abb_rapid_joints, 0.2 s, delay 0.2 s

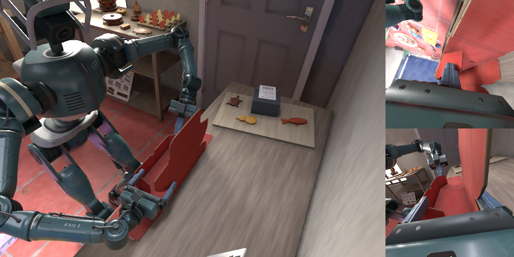R joints 59 45 -70 76 -22 67 -95, 496 -101 77, -11 99 -8, 99 11 -2, 107. L joints 98 65 -110 116 -59 41 -49, 417 138 58, 10 -70 -70, 99 14 0, 0. Torso joints 283. Base. Camera 843 -484 742, -37 65 -66, 86 51 2
T_ROB_R: MoveAbsJ [58.6,44.8,-70.0,76.3,-22.2,67.2,-95.4], vmax, fine, tool0;
T_ROB_R: g_MoveTo 106.7;
T_ROB_L: MoveAbsJ [97.9,64.5,-109.8,116.4,-59.4,41.1,-48.6], vmax, fine, tool0;
T_ROB_L: g_MoveTo 0.0;
Set_torso [283.3];
Set_base [0.0,0.0,0.0];

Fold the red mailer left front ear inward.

T_ROB_R: MoveAbsJ [58.2,44.8,-70.1,76.4,-22.9,67.1,-96.6], vmax, fine, tool0;
T_ROB_R: g_MoveTo 107.0;
T_ROB_L: MoveAbsJ [95.2,52.9,-106.5,109.9,-56.8,42.4,-50.8], vmax, fine, tool0;
Set_base [-0.1,0.1,0.0];
